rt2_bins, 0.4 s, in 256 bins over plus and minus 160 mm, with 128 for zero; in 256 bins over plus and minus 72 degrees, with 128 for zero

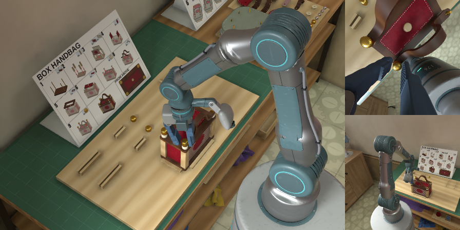R 365 68 170, -13 -9 -99, -79 -59 16, 26. Camera -260 774 1404, 45 -46 -76, -71 -70 0

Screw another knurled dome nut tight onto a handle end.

0 135 125 126 128 128 208 182
